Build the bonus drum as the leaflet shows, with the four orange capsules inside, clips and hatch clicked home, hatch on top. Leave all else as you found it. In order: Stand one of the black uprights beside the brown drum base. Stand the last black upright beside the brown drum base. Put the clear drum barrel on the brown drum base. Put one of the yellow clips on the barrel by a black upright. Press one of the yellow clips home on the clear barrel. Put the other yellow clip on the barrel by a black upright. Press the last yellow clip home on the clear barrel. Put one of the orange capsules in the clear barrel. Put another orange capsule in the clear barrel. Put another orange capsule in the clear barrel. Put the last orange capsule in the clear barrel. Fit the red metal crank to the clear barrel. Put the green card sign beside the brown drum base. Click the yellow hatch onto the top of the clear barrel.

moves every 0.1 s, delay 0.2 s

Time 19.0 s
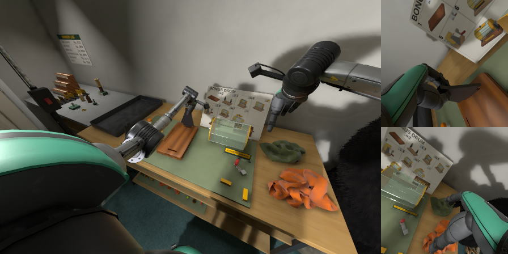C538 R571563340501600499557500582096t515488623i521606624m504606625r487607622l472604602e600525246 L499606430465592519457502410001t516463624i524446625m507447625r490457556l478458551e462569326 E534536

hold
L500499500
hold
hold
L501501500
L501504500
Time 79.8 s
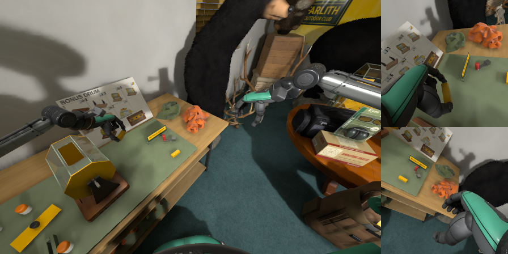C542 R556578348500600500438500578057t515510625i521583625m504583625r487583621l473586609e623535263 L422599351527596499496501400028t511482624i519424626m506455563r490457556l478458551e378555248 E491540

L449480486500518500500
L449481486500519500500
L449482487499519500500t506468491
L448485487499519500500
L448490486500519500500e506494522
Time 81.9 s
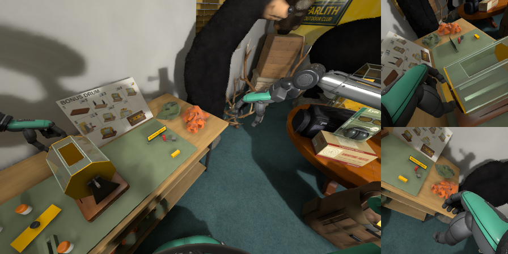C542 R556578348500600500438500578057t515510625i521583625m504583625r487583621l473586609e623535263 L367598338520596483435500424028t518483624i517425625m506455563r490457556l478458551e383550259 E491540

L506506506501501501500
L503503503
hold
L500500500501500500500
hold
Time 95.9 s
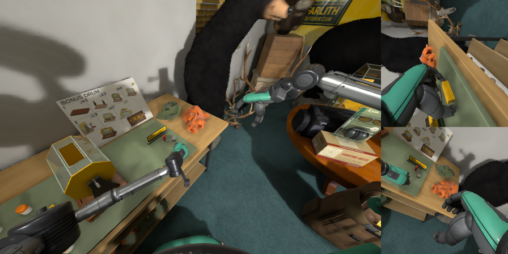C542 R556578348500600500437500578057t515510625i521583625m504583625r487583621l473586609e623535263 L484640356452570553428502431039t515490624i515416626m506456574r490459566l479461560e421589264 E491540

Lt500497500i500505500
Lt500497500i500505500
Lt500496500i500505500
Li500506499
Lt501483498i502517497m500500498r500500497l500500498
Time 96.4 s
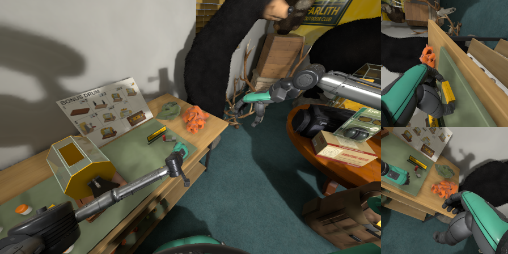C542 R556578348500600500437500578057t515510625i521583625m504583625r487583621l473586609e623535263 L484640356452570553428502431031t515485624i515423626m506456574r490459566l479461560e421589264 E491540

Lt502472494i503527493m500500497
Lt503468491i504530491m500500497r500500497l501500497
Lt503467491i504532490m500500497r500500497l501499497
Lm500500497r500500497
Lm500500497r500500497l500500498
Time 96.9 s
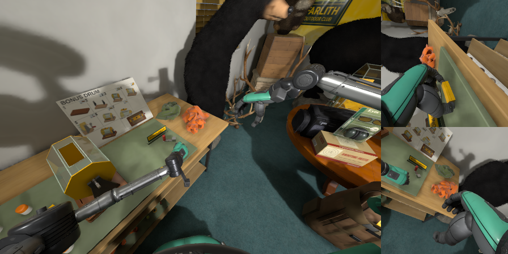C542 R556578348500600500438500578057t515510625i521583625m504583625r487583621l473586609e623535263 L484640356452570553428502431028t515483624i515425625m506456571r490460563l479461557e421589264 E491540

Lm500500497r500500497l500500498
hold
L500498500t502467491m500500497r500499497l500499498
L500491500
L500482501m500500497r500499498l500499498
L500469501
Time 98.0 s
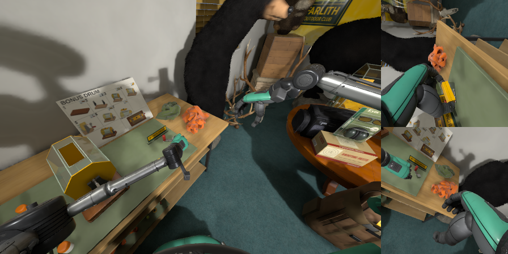C542 R556578348500600500437500578057t515510625i521583625m504583625r487583621l473586609e623535263 L484623356452570553427502431028t515483624i514425625m506455563r490458557l478459551e418586267 E491540

L501450501
L501449501500500499500
L500452501
L500457501
L500467501t501467491r500499499e501486512
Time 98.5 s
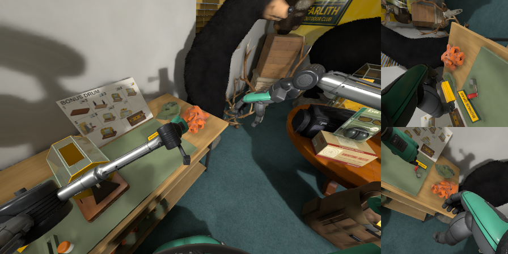C542 R556578348500600500438500578057t515510625i521583625m504583625r487583621l473586609e622535263 L484598356452570553427502431028t515483624i514425625m506455562r490458557l478458551e416579273 E491540

L500477501
L500489500
L500496500
hold
hold
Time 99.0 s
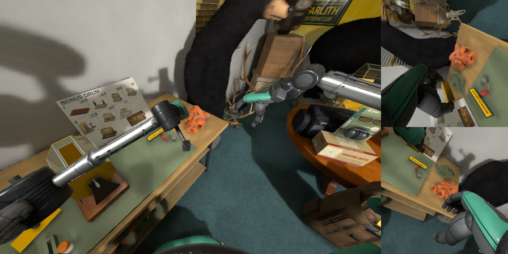C542 R556578348500600500437500578057t515510625i521583625m504583625r487583621l473586609e622535263 L484582356452570553427502431028t514483624i514425625m506455562r490457556l478458551e416573278 E491540

hold
B497505505
B493513514
B488522525
B483530534
B478537542
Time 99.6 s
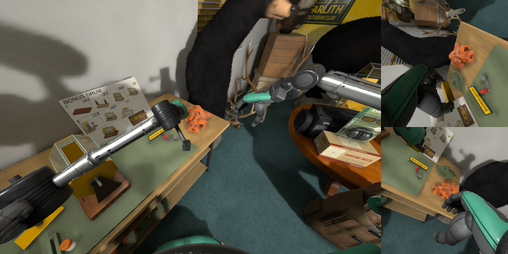C542 R556579348500600499438500578057t515510625i521583625m504583625r487583621l472586609e621535262 L483583355452570553427501431028t514483624i514425625m506455562r490457556l478458551e415573277 E491540

B475541547
B474543550
B474544551
B475543550
B476540547
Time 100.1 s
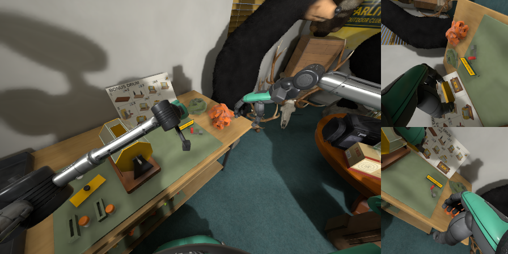C542 R556578348500600500437500578057t515510625i521583625m504583625r487583621l473586609e623535263 L484582356452570553427502431028t514483624i514425625m506455562r490457556l478458551e416573278 E491540

B479535541
B484528533
B489520523
B494511512
hold
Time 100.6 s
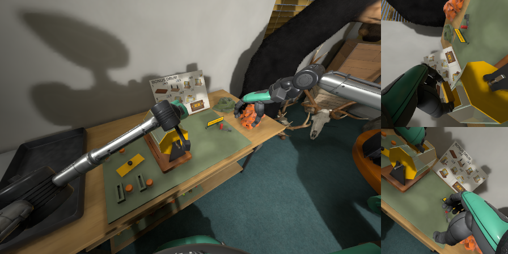C542 R557578348501600500437500578057t515510625i521583625m504583625r487583621l473586609e624535264 L484582356452570553427503431028t514483624i514425625m506455562r490457556l478458551e417573279 E491540

hold
hold
hold
hold
L503501495500503500500
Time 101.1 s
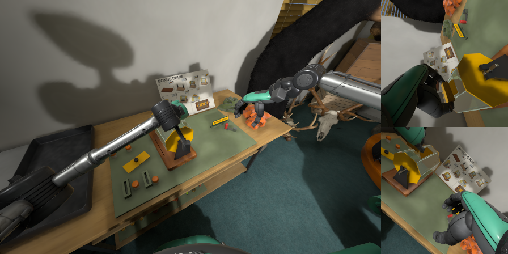C542 R556578348500600500438500578057t515510625i521583625m504583625r487583621l473586609e622535263 L483583356452570553427502431028t514483624i514425625m506455562r490457556l478458551e415573277 E491540

L511504491500507501500
L519507485499512501500
L522510481499514501500
L519521483500513501500
L513531487500510501500
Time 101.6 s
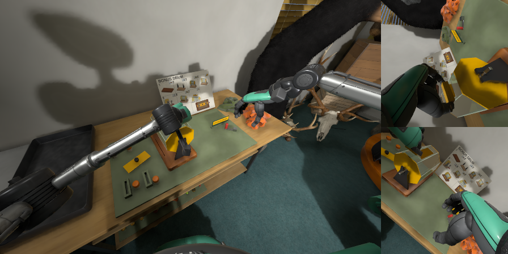C542 R556578348500600500438500578057t515510625i521583625m504583625r487583621l473586609e623535263 L488584352456570557421501438028t514483624i514425625m506455562r490457556l478458551e416574277 E491540

L506530493
L502522498
L500512500
L500505500
L500501500
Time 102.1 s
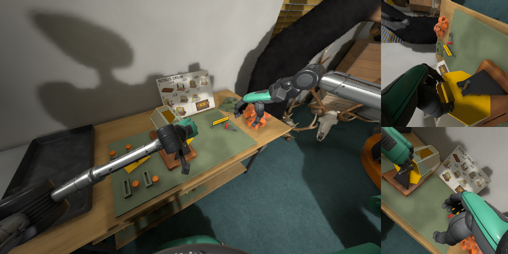C542 R556578348500600500438500578057t515510625i521583625m504583625r487583621l473586609e623535263 L494596347464569562413500450028t514483624i514425625m506455562r490457556l478458551e414578273 E491540

hold
hold
L499505502500500499500
L499510504499499498500
L498511503
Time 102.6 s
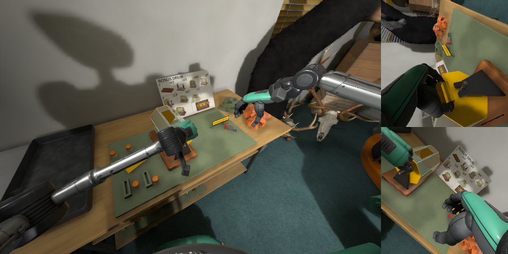C542 R556578348500600500438500578057t515510625i521583625m504583625r487583621l473586609e623535263 L494598347464569562413500450028t514483624i514425625m506455562r490457556l478458551e414579272 E491540

L499506502
hold
L500500500
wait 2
L500501500500500499500
L500503500
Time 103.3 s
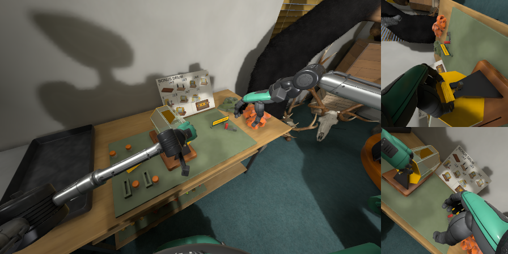C542 R556578348500600500437500578057t515510625i521583625m504583625r487583621l473586609e623535263 L494602349465571561414501449028t514483624i514425625m506455562r490457556l478458551e414580271 E491540

L500505500
L500505500
L500505500
L500506500
L500506500
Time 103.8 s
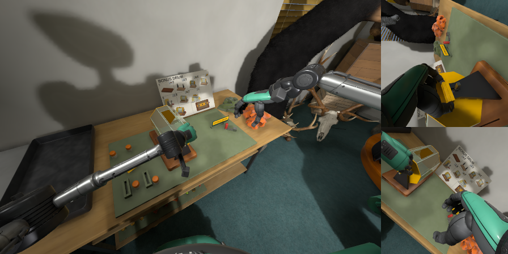C542 R556578348500600500438500578057t515510625i521583625m504583625r487583621l473586609e623535263 L494604349465571561414501449028t514483624i514425625m506455562r490457556l478458551e414581270 E491540

L500506499
L500500500500500500500
hold
hold
hold
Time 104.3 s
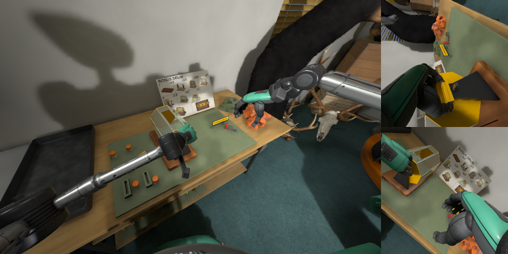C542 R556578348500600500438500578057t515510625i521583625m504583625r487583621l473586609e623535263 L494605349465571562414502449028t513483624i514425625m506455562r490457556l478458551e414581270 E491540

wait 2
Lt504469491i505530491
L500500500499500500500t502485497i502515497
Lt500501500i499500500
Li500499500
L500500500t500501500i500498500
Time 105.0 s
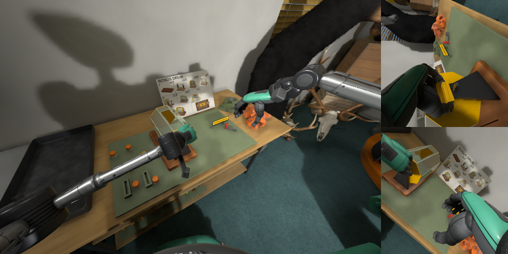C542 R556578348500600500437500578057t515510625i521583625m504583625r487583621l473586609e622535263 L494605349465571561414502449029t513483624i514425625m506455562r490457556l478458551e414581270 E491540

Lt500501500i500498500
Lt500502500i500497500
Lt501507500i500494500m500501505r500501502l500501503
Lt502505500i501495500m500502507r500502506
Lt502502500i501497500m500501508r500501504l501502506
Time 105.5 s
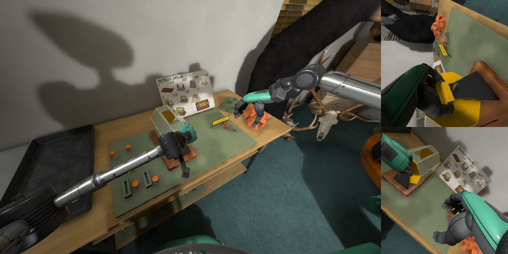C542 R556578348500600500438500578057t515510625i521583625m504583625r487583621l473586609e623535263 L494605349465571561414501449033t512486624i514421625m506455562r490457556l478458551e414581270 E491540

Lm500500506
L500495500m500500505r500502503l500500503
L500489500m500500503r500502504l500500502
L498484499
L494484496
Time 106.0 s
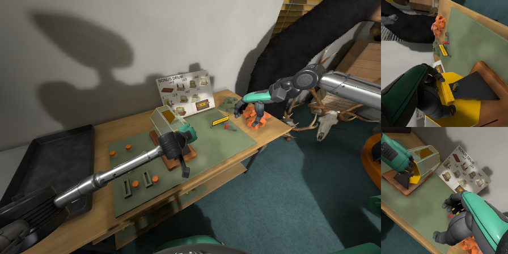C542 R556578348500600500437500578057t515510625i521583625m504583625r487583621l473586609e623535263 L494604349465571561414501449039t515490624i515416625m506457573r490459561l478461557e414581270 E491540

L488488492r500499501l501500501
L482494488r500499501
L482502488r500499501
L487507492
L493507496
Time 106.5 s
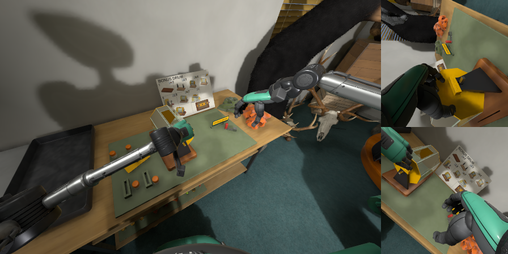C542 R556578348500600500437500578057t515510625i521583625m504583625r487583621l473586609e622535263 L489598346465571561414501449039t515490624i515416625m506457574r490460565l479461559e410579269 E491540

hold
hold
hold
hold
L500502500
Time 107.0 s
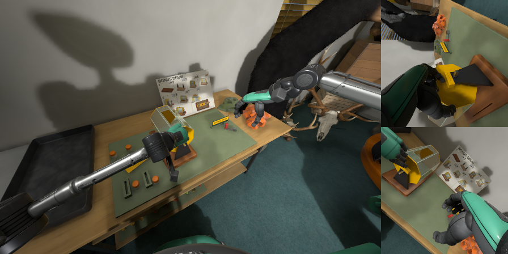C542 R556578348500600500438500578057t515510625i521583625m504583625r487583621l473586609e622535263 L486600343465571561414501449039t515490624i515416625m506457574r490460566l479460559e406579266 E491540

L500504500
L500506499
L500507499i501500500
L499508500
L499510500
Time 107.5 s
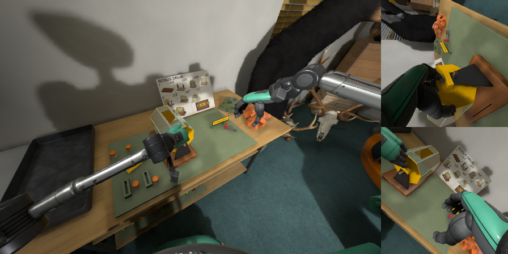C542 R556578348500600500438500578057t515510625i521583625m504583625r487583621l473586609e623535263 L486601344465571561414502449039t515490624i513416625m506457574r490460566l479460559e406580266 E491540

L499512500i503500501
L499514500i504501501
L499515500
L499518500i505500501
L499520500
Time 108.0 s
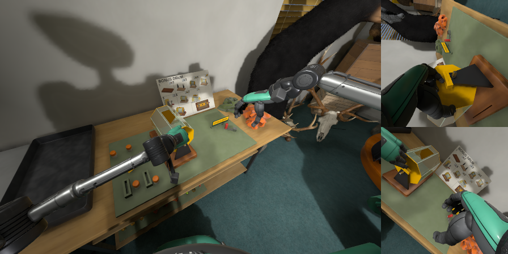C542 R556578348500600500438500578057t515510625i521583625m504583625r487583621l473586609e623535264 L486602344467570563414504449038t515490624i513417625m506457574r490460566l479460559e406581265 E491540

L500501502500500500500i506500501
hold
Li506500501
hold
hold
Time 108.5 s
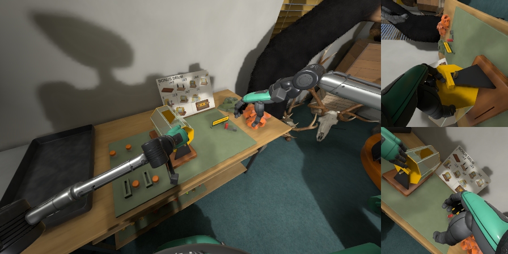C542 R556578348500600500437500578057t515510625i521583625m504583625r487583621l473586609e623535263 L486601344468569565414508450038t515490624i516419625m506457574r490460566l479460559e406581263 E491540

Li502497500
Li502497500
Li501497500
L501499501498500501500
L501491500i501496501
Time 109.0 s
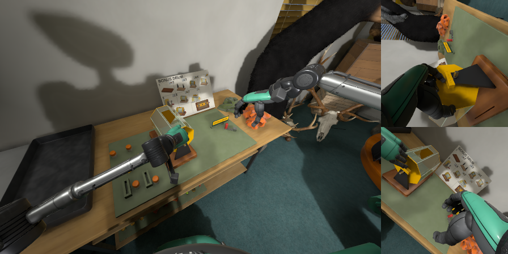C542 R556578348500600500437500578057t515510625i521583625m504583625r487583621l473586609e623535263 L486601344468569565414507449038t515490624i517418625m506457574r490460566l479460559e406581264 E491540

L501479501
L501470501i498500500
L500471501i498502499
L500477500
L500487500
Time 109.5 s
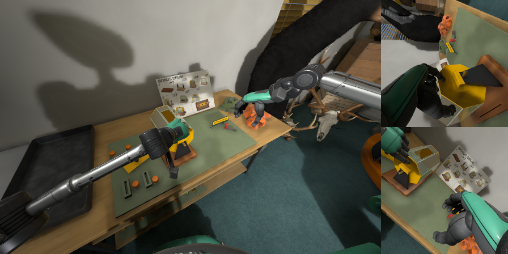C542 R556578348500600500438500578057t515510625i521583625m504583625r487583621l473586609e622535263 L486592344467570564414505449039t515490624i516415626m506457574r490460566l479460559e406579266 E491540

L500494500
hold
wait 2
Lt500501500i500498500m500500502
Lt500506501i502492501m499498516
Lt500514501i505487501m498485537
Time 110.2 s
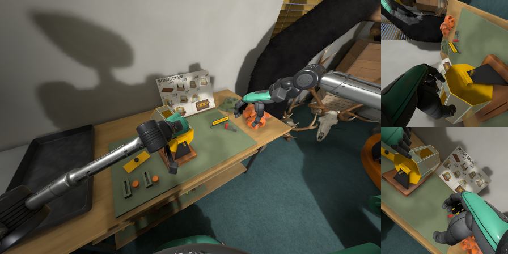C542 R556578348500600500438500578057t515510625i521583625m504583625r487583621l473586609e623535263 L486588344467570564414505449039t515490624i515416625m506457574r490460566l479460559e407577269 E491540

Lt500519499i506482499m499453546
Lt501515498i506489499m501441533
Li504492498m502458514
Lm502477501
hold
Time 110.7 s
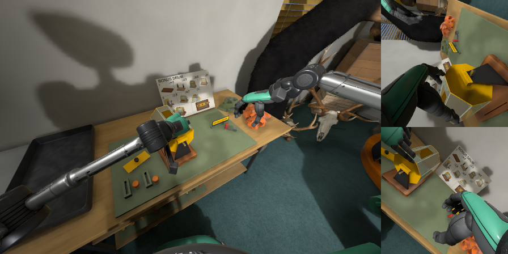C542 R556578348500600500438500578057t515510625i521583625m504583625r487583621l473586609e623535263 L486588344467570564414505449087t515509624i522397625m505417624r490460566l479460559e407577268 E491540

Lt500499500i500502501m500500499
L495496502499498498500t500494501i500510501m500509500
L488490504497496497500t500489501i500515501m500512500
L478490506496493494500t500485501i500512500m500512500
L470494509495489492500t499487500i500510500m500512500
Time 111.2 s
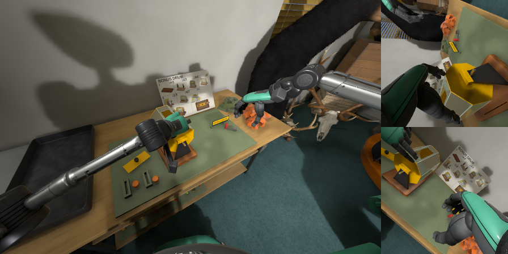C542 R556578348500600500437500578057t515510625i521583625m504583625r487583621l473586609e622535263 L485587345467571562415506448092t516508624i524402626m506401625r490460566l479460559e406577268 E491540

L464498510493487490500t499489500i500512500m500512500
L461500511493486489500t500488500i500512500m500512500
L461504512493486489500t500497500i500499500m500501500
L461508511494486489500t501485499i500504500m500506499r500500499l500500499e486497487
L460516511496486488500t500499500m500503500r500500501l500501500
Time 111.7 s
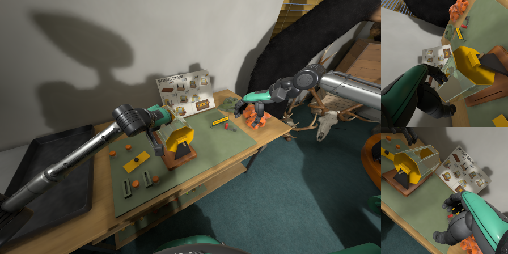C542 R556578348500600500437500578057t515510625i521583625m504583625r487583621l473586609e623535263 L468585349468582547429512431053t515488625i524421626m506420625r490460566l479460559e401575265 E491540

L460524510498486488500t500497500i500504500m500505500r500500501
L460531510499487488500t500492499i500505499m500504499r500499500
L460533510499487487500t500501500i500501500m500501500r500499500
L460533509500486487500t500501500r500501500
R500500500 L460533509500486487500r500501500
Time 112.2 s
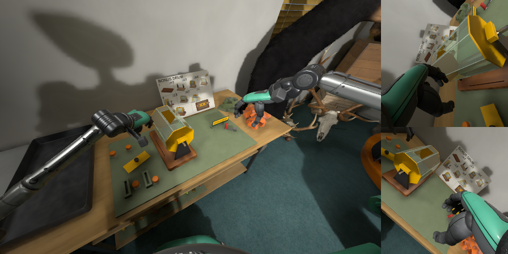C542 R556578348500600500438500578057t515510625i521583625m504583625r487583621l473586609e623535263 L448597355478591534451520415040t515479624i524424625m506425624r490459566l479461559e394576256 E491540

L460533509500486488500
L460533509499486488500
L461532509499487488500
L463530509500488488500
L470524507500490490500
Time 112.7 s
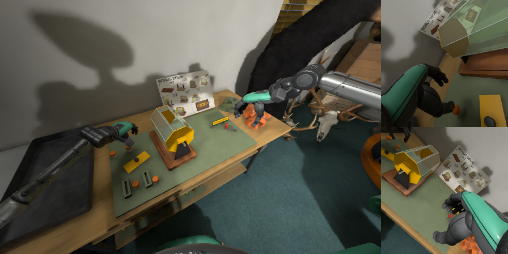C542 R556578348500600500438500578057t515510625i521583625m504583625r487583621l473586609e623535263 L429615361493596528479526406044t515483624i524423626m506424625r490460566l479461559e392579247 E491540

L479518504500492493500
L489509502500495497500
L496504501
hold
hold
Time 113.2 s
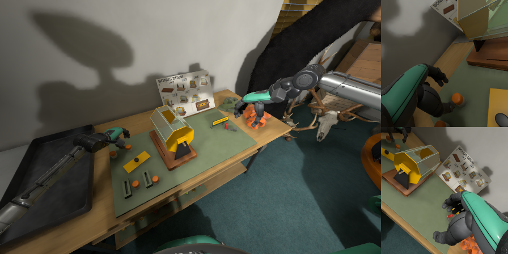C542 R556578348500600500438500578057t515510625i521583625m504583625r487583621l473586609e623535263 L417624364502596527496527404044t515483624i524423626m506424625r490460566l479461559e393582245 E491540

L502506500
L502513501
L502520501
L502522500
L502519500
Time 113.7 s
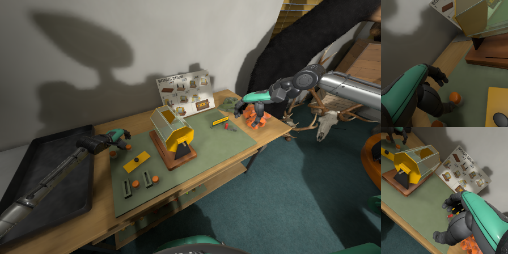C542 R556578348500600500438500578057t515510625i521583625m504583625r487583621l473586609e623535263 L418628365502596527495527404044t515483624i524423626m506424625r490460566l479461559e394583245 E491540

L500514500
L499507500
hold
hold
hold
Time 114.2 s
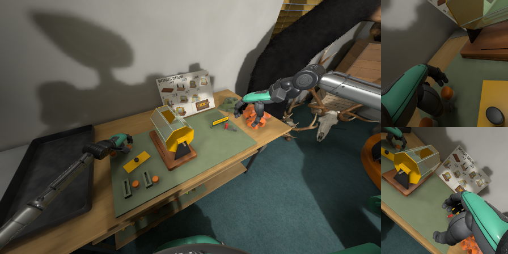C542 R556578348500600500437500578057t515510625i521583625m504583625r487583621l473586609e623535263 L418635365502596527495527404044t515483624i524423626m506424625r490460566l479461559e397585246 E491540

L500500500
Lt500494500i500506500m500505500
Lt500488500i500512500m500511500
Lt500488500i500513500m500512500
Lt500497500i500502500m500501500
Lt501494498i499503499m500502499r500499498l500499499
Lt501488497i499504498m500504498r500500497l501500497
Lt501488497i499506498r500500497l501499497
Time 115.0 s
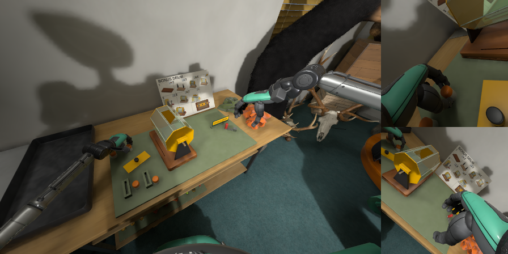C542 R556578348500600500438500578057t515510625i521583625m504583625r487583621l473586609e623535263 L418635365502596527495527404026t515474625i524434626m506433625r490460566l479461559e397585246 E491540

Li499507498m500506498r500500497
Lt501489497r500500497l501499497
Lr500500497
Lr500500497l500500498
L500494500r500499497l500500498
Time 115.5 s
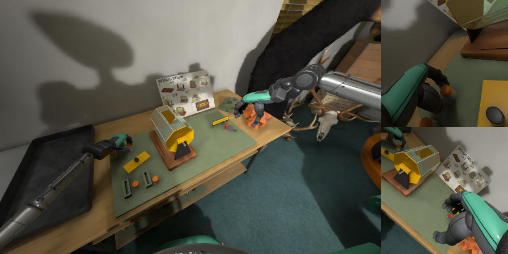C542 R556578348500600500438500578057t515510625i521583625m504583625r487583621l473586609e623535263 L418635365502596527495527404023t515472624i523434625m507434625r490460562l479460556e397585246 E491540

L501484500
L505472502500499500500
L513461504500497501500r500499498l500499499
L523457506500494503500e505500511
L534458508500491505500e514504519
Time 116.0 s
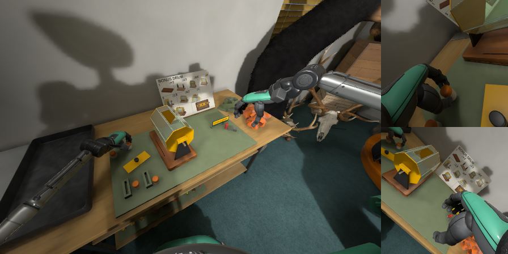C542 R556578348500600500438500578057t515510625i521583625m504583625r487583621l473586609e623535263 L419630365502596527496527404023t515472624i523434625m507434625r490459558l479460553e396584246 E491540

L540461511500490506500t500489497r499499499l500499499
L542462511500490506500
L541462511500489506500
L541462511500489506500
L541462511500489506500
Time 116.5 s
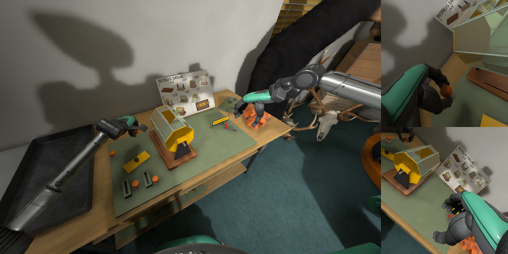C542 R556578348500600500438500578057t515510625i521583625m504583625r487583621l473586609e623535263 L435608369490596528508528405023t515472624i523434625m507434625r490458556l478458551e404586256 E491540

L541462510500489506500
L542463510500489506500
L543464511499489506500
L544471512499488507500
L547482512499488507500e551469530
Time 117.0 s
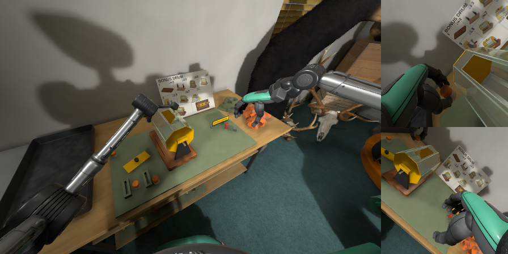C542 R556578348500600500438500578057t515510625i521583625m504583625r487583621l473586609e623535263 L455588373475594525525531408023t515472624i523434625m507434625r490458556l478458551e424581274 E491540

L543491510499489506500e543466524
L532495508499491505500e532469517
L518498505499494503500e519478510
L508500502e507488506
L502499501e500494503
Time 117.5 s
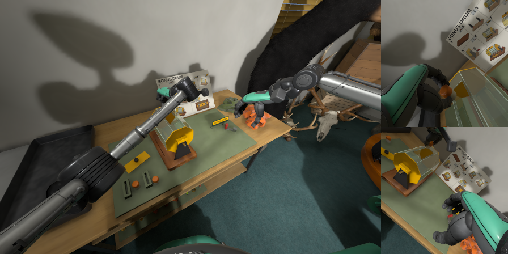C542 R556578348500600500438500578057t515510625i521583625m504583625r487583621l473586609e622535263 L476579378461590517540533415023t515472624i523434625m507434625r490458556l478458551e447566288 E491540

hold
hold
hold
L500507499e496500500
L498515499e493500500
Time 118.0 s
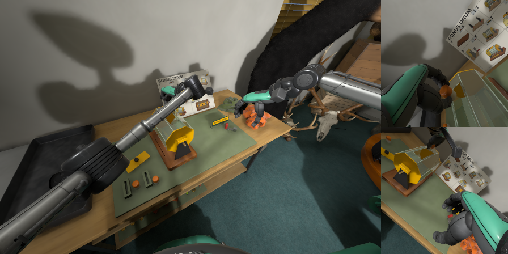C542 R556578348500600500437500578057t515510625i521583625m504583625r487583621l473586609e623535263 L479579379460590516541533415023t515472624i523434625m507434625r490458556l478458551e449562290 E491540

L496523499e490500500
L494529499e489500500
L494530497e488502499
L493527496501499500500e490506498
L494521496
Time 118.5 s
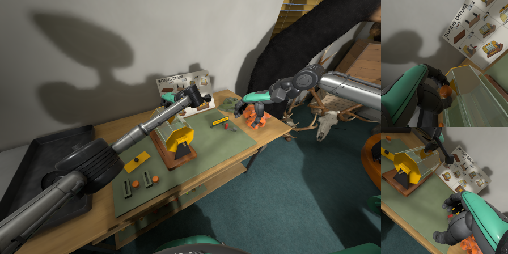C542 R556578348500600500438500578057t515510625i521583625m504583625r487583621l473586609e623535263 L478588379460590516541533415023t515472624i523434625m507434625r490458556l478458551e446563290 E491540

L495515497500500500500
L497507498
hold
hold
hold
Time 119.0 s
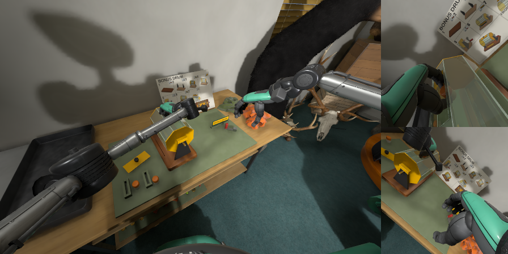C542 R556578348500600500437500578057t515510625i521583625m504583625r487583621l473586609e623535263 L475598377459590516541533415023t515472624i523434625m507434625r490458556l478458551e442565289 E491540

hold
Lt501491498i500504499m499504499r500499500
Lt500497500i500501500m500501500r500499500
Lt500501500i500499500m500499500r500501500
Lt500501500i500499500r500501500
L500500500t500502500i500498500m500498500
Lt500502500i500497500m500497500
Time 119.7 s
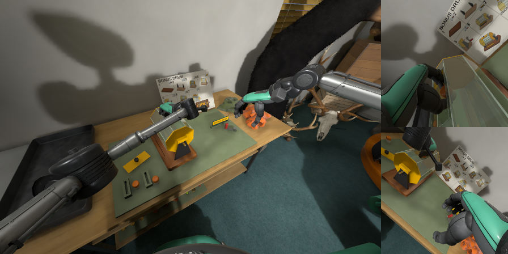C542 R556578348500600500438500578057t515510625i521583625m504583625r487583621l473586609e623535263 L475598377460590516541533415025t515473624i524433625m506433625r490457556l478458551e442565289 E491540

Lt500505500i500495500m500495500r500500501l500501501
Lr500502503
Lr500501506l501502505
Li500499500l501501503
L500498500t501501500r500500503l501502504
